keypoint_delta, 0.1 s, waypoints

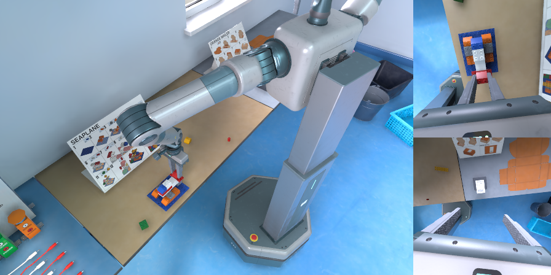R 510 618 1472, 0 100 0, 81 0 59, 128. L -139 1080 759, 0 100 0, -77 0 63, 30. Base. Camera 1168, 0 74 67, 100 0 0

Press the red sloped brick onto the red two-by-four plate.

R500500501 L499503501524499481477499520 B500500500
